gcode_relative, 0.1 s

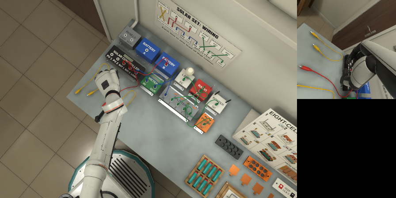R 522 422 105, 32 5 -95, 14 99 9, 9, tips 24 45 155, 25 89 157, 9 61 105, -14 58 94, -31 56 84. Base. Camera 441 90 1404, 12 11 -99, 72 -70 1

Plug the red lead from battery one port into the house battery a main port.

G91 G1 X-7.8 Y-4.2 Z-4.4 A-0.4 B3.8 C1.6 S9.5
